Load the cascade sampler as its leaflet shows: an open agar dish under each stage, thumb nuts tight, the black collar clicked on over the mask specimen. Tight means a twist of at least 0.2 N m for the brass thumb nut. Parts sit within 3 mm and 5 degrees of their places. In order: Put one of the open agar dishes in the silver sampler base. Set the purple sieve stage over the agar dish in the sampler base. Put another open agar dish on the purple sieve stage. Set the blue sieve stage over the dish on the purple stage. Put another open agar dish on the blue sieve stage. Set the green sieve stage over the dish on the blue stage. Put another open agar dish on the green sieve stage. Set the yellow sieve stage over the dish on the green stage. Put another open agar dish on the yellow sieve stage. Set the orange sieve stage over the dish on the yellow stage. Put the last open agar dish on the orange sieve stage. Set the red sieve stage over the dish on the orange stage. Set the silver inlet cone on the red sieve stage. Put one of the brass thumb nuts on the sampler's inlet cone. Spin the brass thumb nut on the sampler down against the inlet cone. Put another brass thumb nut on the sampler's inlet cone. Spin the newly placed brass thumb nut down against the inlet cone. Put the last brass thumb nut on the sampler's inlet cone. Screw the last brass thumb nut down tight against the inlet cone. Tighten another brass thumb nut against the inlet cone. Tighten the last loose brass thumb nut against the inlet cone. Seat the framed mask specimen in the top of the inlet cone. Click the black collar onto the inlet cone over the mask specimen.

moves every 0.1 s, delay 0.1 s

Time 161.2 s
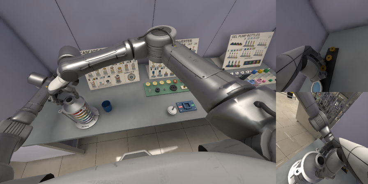C554 R412613317500600499407500464058t512513634i526587636m507587635r489544569e522551335 L331665370500600500585500447017t516467634i526433635m507433635r489455563e377606271

Lt501490497
Lt501490498i499505499
Lr500500499
Lt501489497
Lt501491498
Lt501493498i499504499m500503499
R501499499 Lt501495499i500503499r500500501
Lt501496499m500502499r500501502
Lr500501503
R501499499 Li499502499r500501503
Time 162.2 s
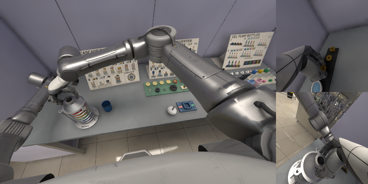C554 R412613317500600499407500464057t513514634i525588636m507588635r489544571e522551335 L331665370500600500585500447018t516467634i526433635m507433635r489454562e377606271

Lt501493498i499503499m500503499
R501495499 L501495499t501491498i499504499m500504499r500500501
R501485499 L501485499t502489497i499506498m500505498r500499498
R502472500501501500500e501482501 L501472499500501500500t502488497m500506498
R505458500501504501500e505473502 L502458497500506500500t502489497r500499497e495496501
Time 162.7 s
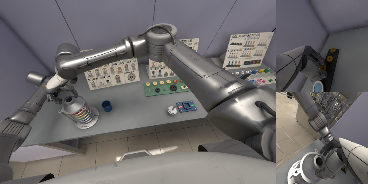C554 R412609317500600499407500464057t513514634i525588636m507588635r489544571e522549335 L331662370500600500585500447017t516467634i526433635m507433635r489454563e377605270

R511451503500507501500e512469504 L504449494500511500500e480483488
R522454509500509500500 L506446488500515500500e470475479
R532465515500510499500 L507449481499517500500t502490498i499505499e470477474
R541480521500510500500 L510453475500517499500m500505498
R546494525499509500500 L512458469500517499500
